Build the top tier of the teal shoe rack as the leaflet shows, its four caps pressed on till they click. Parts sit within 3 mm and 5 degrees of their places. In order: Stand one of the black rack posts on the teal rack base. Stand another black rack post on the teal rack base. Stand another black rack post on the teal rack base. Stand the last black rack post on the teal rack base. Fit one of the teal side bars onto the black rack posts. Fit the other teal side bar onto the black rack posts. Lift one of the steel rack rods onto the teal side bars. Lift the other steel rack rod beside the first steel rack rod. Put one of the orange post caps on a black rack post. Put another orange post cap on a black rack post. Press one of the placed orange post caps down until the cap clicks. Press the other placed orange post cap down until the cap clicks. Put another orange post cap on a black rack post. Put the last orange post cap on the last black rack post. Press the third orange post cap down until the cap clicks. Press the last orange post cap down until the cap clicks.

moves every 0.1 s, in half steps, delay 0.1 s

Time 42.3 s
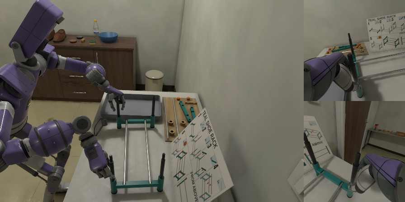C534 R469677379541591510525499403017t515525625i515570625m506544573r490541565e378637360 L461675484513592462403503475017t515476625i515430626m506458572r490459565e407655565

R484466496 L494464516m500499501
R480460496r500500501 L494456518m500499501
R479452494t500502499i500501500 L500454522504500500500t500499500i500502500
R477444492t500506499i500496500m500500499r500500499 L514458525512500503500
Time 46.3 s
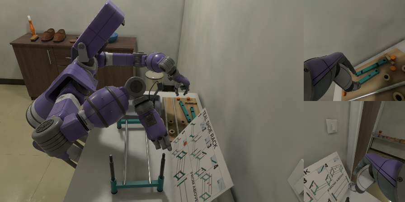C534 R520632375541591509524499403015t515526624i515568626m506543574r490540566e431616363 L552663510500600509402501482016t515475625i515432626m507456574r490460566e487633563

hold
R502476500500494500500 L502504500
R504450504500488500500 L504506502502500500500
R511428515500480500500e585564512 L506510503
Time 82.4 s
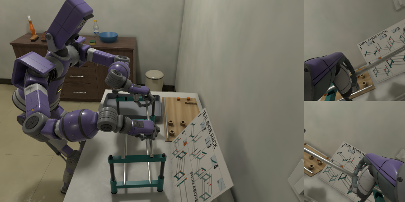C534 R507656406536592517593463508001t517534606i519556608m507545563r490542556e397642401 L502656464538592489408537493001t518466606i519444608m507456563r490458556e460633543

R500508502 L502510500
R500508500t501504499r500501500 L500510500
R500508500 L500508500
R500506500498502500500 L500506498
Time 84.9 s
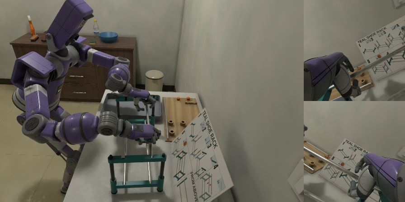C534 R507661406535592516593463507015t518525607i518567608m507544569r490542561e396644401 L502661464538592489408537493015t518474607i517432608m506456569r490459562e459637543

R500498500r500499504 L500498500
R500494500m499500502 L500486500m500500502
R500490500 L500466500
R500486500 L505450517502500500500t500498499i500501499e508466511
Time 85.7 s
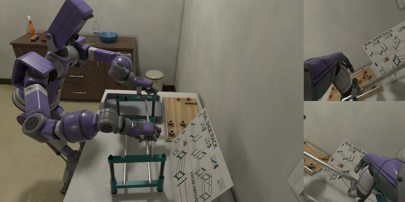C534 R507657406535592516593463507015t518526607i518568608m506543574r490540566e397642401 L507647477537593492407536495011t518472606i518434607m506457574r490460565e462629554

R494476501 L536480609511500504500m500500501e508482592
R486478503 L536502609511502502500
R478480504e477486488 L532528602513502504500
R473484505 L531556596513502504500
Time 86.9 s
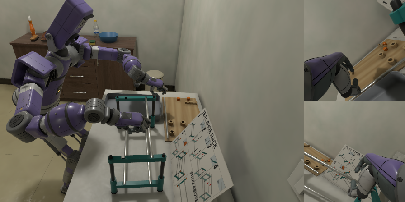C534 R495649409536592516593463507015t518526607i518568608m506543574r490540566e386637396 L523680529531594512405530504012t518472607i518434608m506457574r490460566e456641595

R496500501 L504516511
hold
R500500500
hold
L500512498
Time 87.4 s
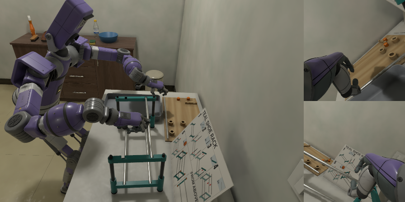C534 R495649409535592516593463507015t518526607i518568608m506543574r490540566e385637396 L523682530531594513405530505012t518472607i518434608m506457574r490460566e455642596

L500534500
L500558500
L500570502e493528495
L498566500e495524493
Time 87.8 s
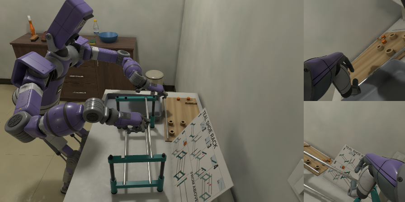C534 R495648409535592516593463507015t518526607i518568608m506543574r490540566e385637396 L523692530531594513405530505012t518472607i518434608m506457574r490460566e454646595

L498554500
L500540500
L500532502
L498524500
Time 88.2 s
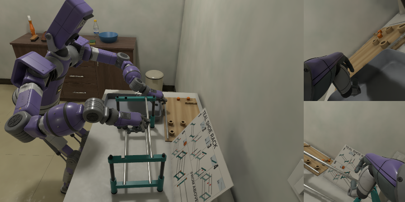C534 R495649409535592516593463507015t518526607i518568608m506543574r490540566e385637396 L523701531531594513405530505012t518472607i518434608m506457574r490460566e453650594

hold
hold
hold
L498500500
L494500499
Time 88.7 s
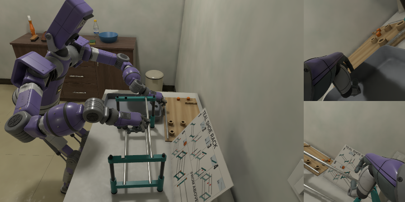C534 R495649409535592516593463507015t518526607i518568608m506543574r490540566e385637396 L523703530531594513405531505012t518472607i518434608m506457574r490460566e453651593

L490500500
L488500500
L488500500
L488500500
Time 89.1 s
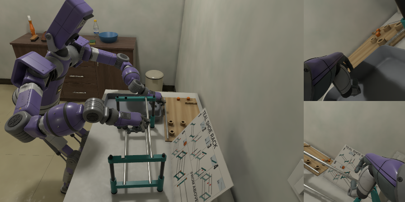C534 R495649409535592516593463507015t518526607i518568608m506543574r490540566e385637396 L521703530531594513405531505013t518472607i518432609m506457574r490460566e453652594

L486500501i500502499
L486500501i500503499
L485500499i500504499
L487500498i500504499
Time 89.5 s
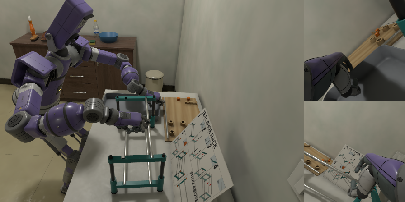C534 R495649409535592516593463507015t518526607i518568608m506543574r490540566e385637396 L518703531531594513405530505013t518473607i517432609m506457574r490460566e452652595

L487500498i500504498
L486500501i500504498
L486500501i500504498
L485498499e501494504
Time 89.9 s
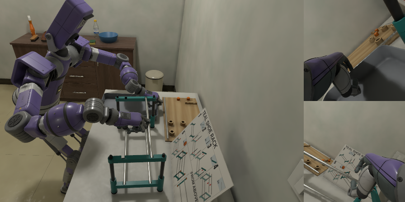C534 R495649409535592516593463507015t518526607i518568608m506543574r490540566e385637396 L516703531531594513405530505012t518472607i517434608m506457574r490460566e452652596

L487498498i500503499
L488498500
L488500500i500503499
L490500500
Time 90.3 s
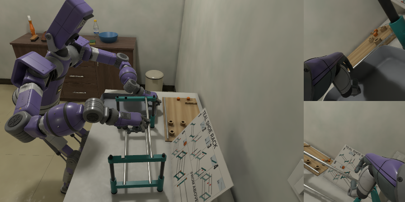C534 R495649409535592516593463507015t518526607i518568608m506543574r490540566e385637396 L514703531531594513405530505012t518472607i517434608m506457574r490460566e451652597

hold
hold
hold
Li500501499
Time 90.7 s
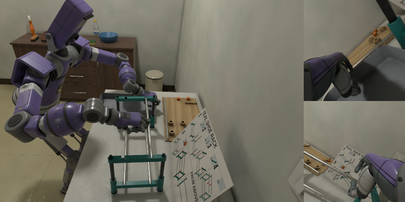C534 R495649409535592516593463507015t518526607i518568608m506543574r490540566e385637396 L513703531531594513405530505011t518472607i518436607m506457574r490460566e451652597

hold
hold
L502478500i499500500
L508458498i499499501
L522454487495500507500
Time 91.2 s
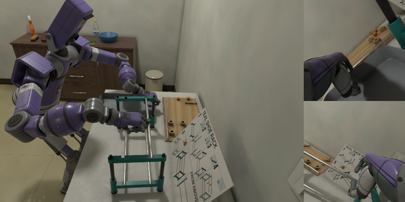C534 R495649409535592516593463507015t518526607i518568608m506543574r490540566e385637396 L513700530531594513405531505011t518472607i518436607m506457574r490460566e452650597

L535468473489500515500i500499501
L551482457480500522500i500499500
L559496449477500527500e523486451
L563504447475500527500e523486442
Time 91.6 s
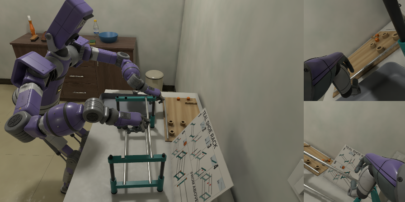C534 R495649409535592516593463507015t518526607i518568608m506543574r490540566e385637396 L519694525522597506402522503012t518472607i518435608m506457574r490460566e454648593

L561506449474500525500
L551506457480500522500
L537504468485500515500
L519502484491500508500
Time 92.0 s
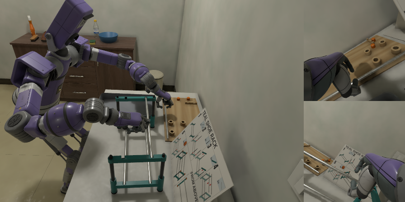C534 R495649409535592516593463507015t518526607i518568608m506543574r490540566e385637396 L531696514502599489400502500012t518472607i518434608m506457574r490460566e459646578

hold
hold
hold
hold
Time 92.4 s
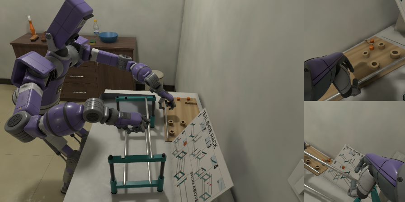C534 R495649409535592516593463507015t518526607i518568608m506543574r490540566e385637396 L533696512500599486400500500012t518472607i518434608m506457574r490460566e459646577

hold
hold
L500502502
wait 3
L500526500
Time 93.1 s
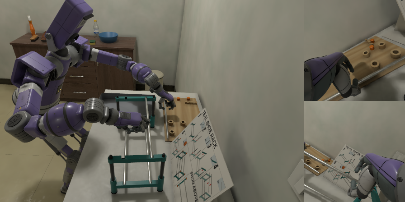C534 R495649409535592516593463507015t518526607i518568608m506543574r490540566e385637396 L533696513500599486400500500012t518472607i518434608m506457574r490460566e459646578

L500550500
L500562500
L500554502
L500540500
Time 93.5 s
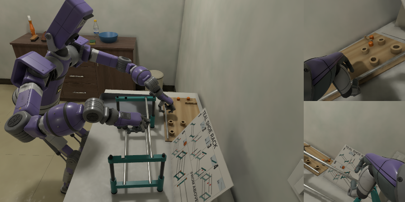C534 R495649409535592516593463507015t518526607i518568608m506543574r490540566e385637396 L533705513500599486400500500012t518472607i518434608m506457574r490460566e458651576

L500522500t500497500i500503500
L500510500t500495499i501505500
L500506500
Lt500497500i501505500
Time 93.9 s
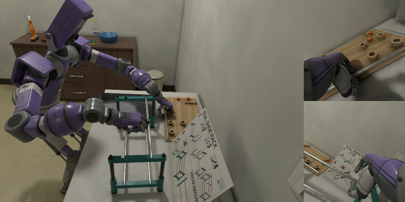C534 R495648409536592516593463507015t518526607i518568608m506543574r490540566e385637396 L533709513500599486400500500007t518469606i518437608m506457574r490460566e457652575

Li500505500
Lt500498500
Lt500498500i500505500
Lt500499500i500500501
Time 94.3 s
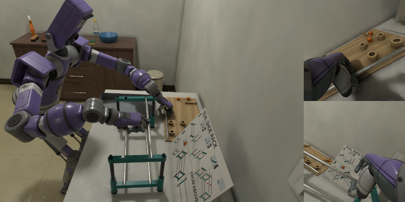C534 R495648409535592516593463507015t518526607i518568608m506543574r490540566e385637396 L533709513500599486400500500003t518467606i518442608m506457574r490460566e457652575

Lt500499499i500502499m500500499
R502500502 L498500500t501496498i501504497m500500497r500500497
R505498507498500498500 L498480500t500494497i501507496e505486507
R511496514496498499500 L498454500500498500500i501506497m500500497r500500497e509474513
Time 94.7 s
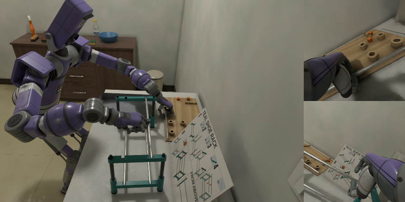C534 R495649409536592516593463507015t518526607i518568608m506543574r490540566e386637396 L533709513500599486400500500001t518466606i519443607m506457572r490460564e458652576

R517494523494498499500 L492420500501496496500t500493497i501507497m500500497r500500497
R524494528491498498500 L483402497502494491500t501493497m500500497
R529492535489498498500 L479390496502492487500m500500497r500500497
R533492540489498498500 L475392495502490487500m500500497r500499497e508460519
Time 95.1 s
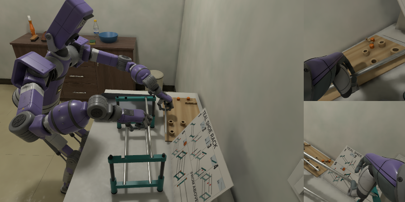C534 R498648413536592513592462510015t518526607i518568608m506543574r490540566e389638397 L531695513503599487400503498000t517465606i519444607m506457569r490460561e459647579

R536490546487498496500 L473388495502490487500e509454515
R536490546487498496500 L473390495502490487500m500500497r500499498e508454509
R535488544487498496500 L473388497502490487500e507454505
R533490540487498498500 L473388497502490487500m500499497r500499498e508452498
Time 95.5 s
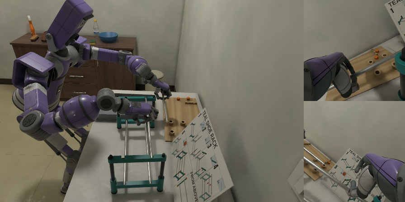C534 R506645422538592505591462515015t518526607i518568608m506543574r490540566e400638402 L526671512515598488401514490000t518465606i519444607m506457565r490459558e461636583

R529492535489498498500 L475394495504490487500e508452490
R524492528491498498500 L476400494504490487500
R516496519 L481420496502492491500
R511498514496500499500 L485444499501496494500
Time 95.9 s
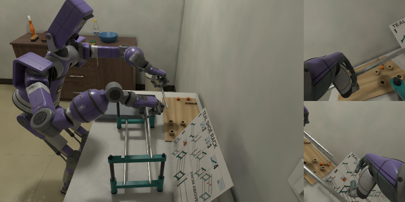C534 R512644429539592499590462519015t518526607i518568608m506543574r490540566e406638405 L521649511525597492404523484001t518465606i519444607m506456563r490458556e462627581

R506498509 L491472498
hold
R500500500
hold
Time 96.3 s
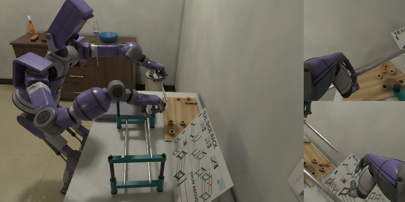C534 R513643430539592497590462519015t518526607i518568608m506543574r490540566e407638406 L519644511527596492405525483001t518465606i519444607m506456563r490458556e462626580

hold
L500500500500498500500
B500499499
B497495496
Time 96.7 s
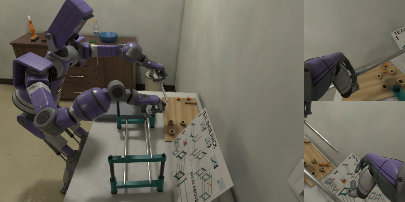C534 R513643430539592497590462520015t518526607i518568608m506543574r490540566e407638406 L519644511527596492405525482001t518465606i519444607m506456563r490458556e462626580

B494488492
L498498498 B490481488
B487476484
B484472481
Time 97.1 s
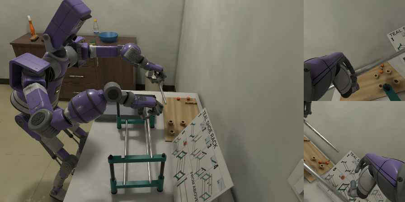C534 R508644424539592496591462518015t518526607i518568608m506543574r490540566e402638401 L516644504526596492404525484001t518465606i519444607m506456563r490458556e460626574

B482468478
B480465477
B479464475
B479463475
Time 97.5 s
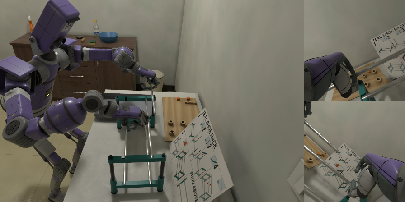C534 R490644401539592494592462511015t518526607i518568608m506543574r490540566e379638384 L504644481526596490404525490001t518465606i519444607m506456563r490458556e451626552

B479464475
B480466477
B482468478
B485472480
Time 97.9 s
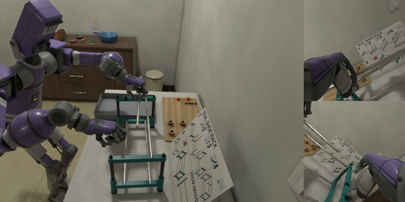C534 R472644381539592491592462506015t518526607i518568608m506543574r490540566e363638373 L491644460525596488403525496001t518465606i519444607m506456563r490458556e444626537

R503500501 B487476483
B490482488
B493488492
B497494496
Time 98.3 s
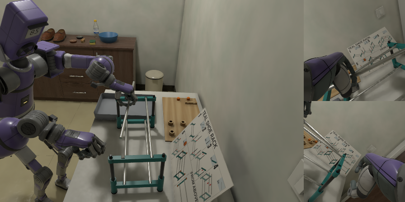C534 R457644367538592490592462501015t518526607i518568608m506543574r490540566e349638364 L480644445525596487403525501001t518465606i519444607m506456563r490458556e438626524

hold
hold
hold
hold
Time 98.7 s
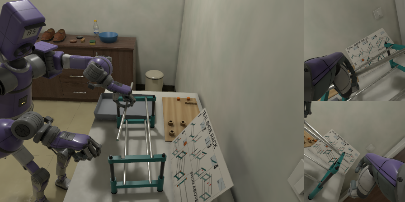C534 R456644365538592489592462501015t518526607i518568608m506543574r490540566e347638363 L479644443524596487403525502001t518465606i519444607m506456563r490458556e436626522

hold
hold
hold
R511496511496500500500 L517502488498496494500
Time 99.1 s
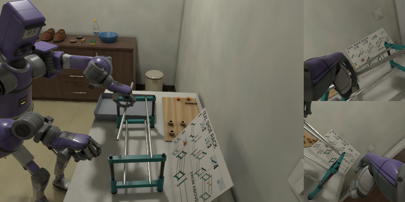C534 R455643365538592489592462501015t518526607i518568608m506544574r490540566e347638363 L478644443524596487403525502001t518465606i519444607m506456563r490458556e436626522

R525494522491498499500 L533506475496494491500
R540492533487498501500 L544516466495492487500
R546490537486498502500 L548524464494490485500
R540490533487498501500 L541528469494490485500
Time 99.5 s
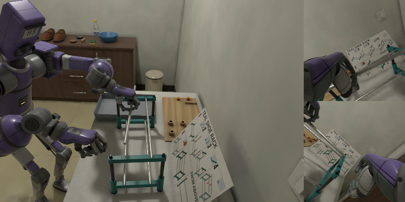C534 R462642371538591483593463505015t518526607i518568608m506543574r490540566e354637366 L487647437533593485405532495001t518465606i519444607m506456563r490458556e436628516

R528492525491498499500 L531524476495492487500
R514496513 L516516487
R504498505497500499500
hold
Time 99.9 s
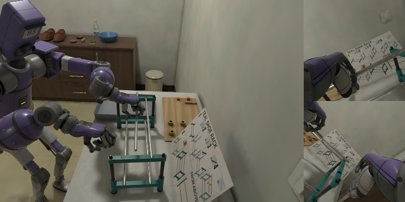C534 R466641374538590479593463507015t518526607i518568608m506544574r490540566e359636368 L491650434538591485408537491001t518465606i519444607m506456563r490458556e435630512

R500500500
hold
hold
L500510500
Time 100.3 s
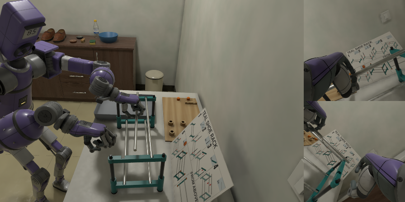C534 R466641374538590479592463507015t518526607i518568608m506544574r490540566e359636368 L491650434538591484408537491001t518465606i519444607m506456563r490458556e435630512

L500522500
L500528500e500508504
L500524500498498501500
L500518500
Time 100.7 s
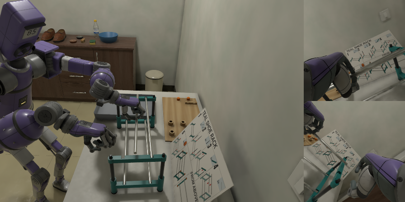C534 R466641374538590479592463507015t518526607i518568608m506543574r490540566e359636368 L491655434538591484408537491001t518465606i519444607m506456563r490458556e435632513

L500514500500500500500
L500510500t501492496i501506498r500499500
L500508500
hold
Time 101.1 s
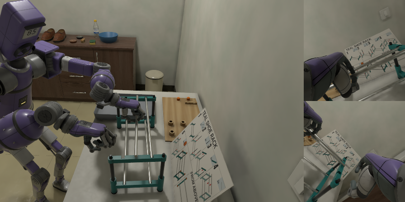C534 R466641374538590479592463507015t518526607i518568608m506543574r490540566e359636368 L491657434538591484408537491001t518465606i519444608m506456563r490457556e435633513

hold
hold
R499502524 Lt501496498i501504498
R501504549 Lt500501500i500501500
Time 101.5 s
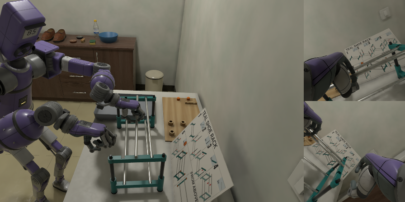C534 R466641374538590479592462507015t518526607i518568608m506543574r490540566e359636368 L491657434538591484408537491000t518465606i519444608m506456563r490457556e435634513

R514506579500502500500 Li500499500
R528506592 L500498500t500502500i500498500
R552508595500502500500e565496546 L500480500t500502500i500498500
R570506588500502500500e574488557 L500456504t500503500i500497499
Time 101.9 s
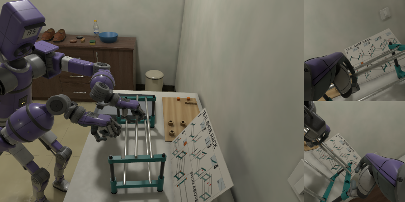C534 R470642390538590478592462506015t518526607i518568608m506543574r490540566e364638372 L491657434538591484408537491003t518467606i518442608m506456563r490457556e435633513

R584504569 L499428522t500508501i499491499m500501504r500502504
R591506555500502500500 L498416546500502500500i499491499m500500506r500501505
R578504536 L499418570500504500500t500504500m500500506r500501505e507460567
R558504523 L498434588498506501500m500500506r500501505
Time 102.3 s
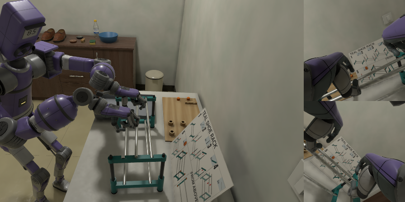C534 R487643403537590478593463504015t518526607i518568608m506544574r490540566e379635385 L491643439538591484408537492015t518474607i518433607m506456568r490458560e436628516

R530502509 L497476595498506501500m500501505r500501505
L495520591500506500500r500501504
L496540573500504500500m500500502
L498536551
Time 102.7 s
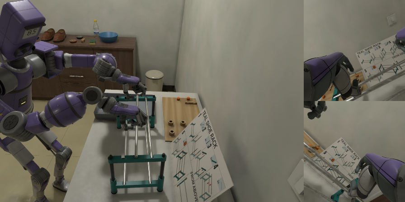C534 R492643406537590478593463505015t518526607i518568608m506544574r490540566e385633392 L490640458538591481407538495015t518474606i517432607m506457573r490459566e436627535

L499522524
hold
L500502500
R500500500
R500504500 L500504500
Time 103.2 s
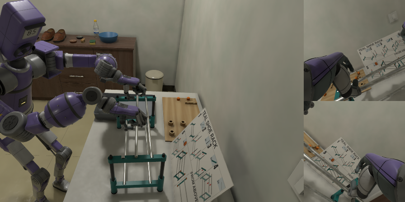C534 R492643405537590478593463505015t518526607i518568608m506544574r490540566e385633392 L490644463538591481407538495015t518474606i517432607m506457574r490460566e434630543

R503524501 L502524499e498506505
R502548499 L502548499e496516510
R502558499 L502558499
R500556500 L500556500
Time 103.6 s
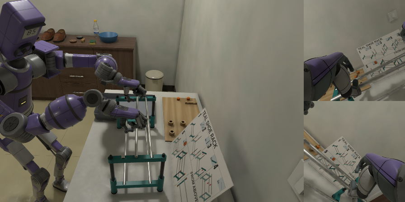C534 R493650405537590478593463505015t518526607i518568608m506544574r490540566e384637392 L490650463538591481407537495015t518474606i517432607m506457574r490460566e433633544

R501538502 L500538500
R500522500t500503500i500497500 L501522502t500497500i500502500
R500510500t500505500i500495500 L500510500t500495500i500504500
R500506500i500495500 L500506500i500504500
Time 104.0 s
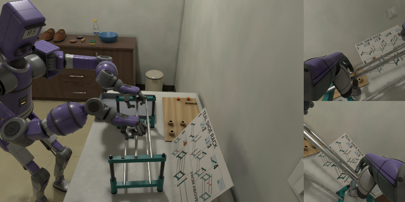C534 R493656405537590478593463505014t518526607i518567608m506544574r490540566e383640392 L490656463538591481407538495015t518474606i517432607m506457574r490460566e433635544

Rt500503500i501495500 Li501504500
Ri501495500 L500500500i501504500
Rt500502500i501495500 Lt500499500i501504500
Rt500502500i500495500 Lt500498500i500504500
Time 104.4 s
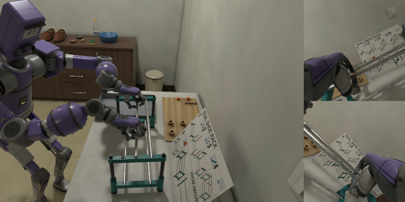C534 R493657405537590478593463505006t518531607i518561608m506543574r490540566e383641392 L490657463538591481407537495008t518469606i518437607m506457574r490460566e433636544

Rt500503500i500495500 Lt500497500i500504500
Rt500504500i500495500 Lt500496500i500504500
Rt500500499i500498499 Li500504500
Rt500502497i501496497m500500498r500500498 Lt500501500i499500500
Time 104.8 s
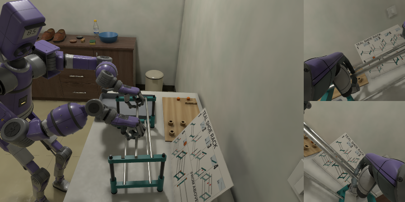C534 R493657405537590478593463505002t517533607i518557609m506543574r490540566e383641392 L490657463538591481407537495002t518466607i518442608m506457574r490460566e433636544

Rt500503497i501496496m501500497r500500497 Lt500499499i500502499m500500499r500500499
Rt501505497i501495497 Lt501497497i501504497m500500497r500500497
Rm500500497r500500497 Li501504498
Rt500504498m500500497r500500497 Lt501496498i501504498m500500497r500500497
Rt500504499m500500497 Lt500496499m500500497r500500497
